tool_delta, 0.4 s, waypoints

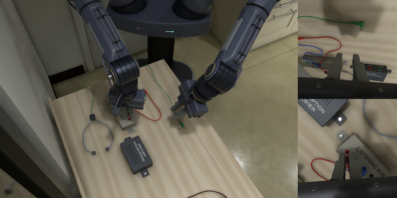R -71 802 499, 0 100 -1, -98 0 19, 7. L 88 778 489, -48 88 3, 25 17 -95, 20. Camera 1667, 0 82 57, 100 0 0

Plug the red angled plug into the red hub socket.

R500500500500500500493 L516519521476548481500
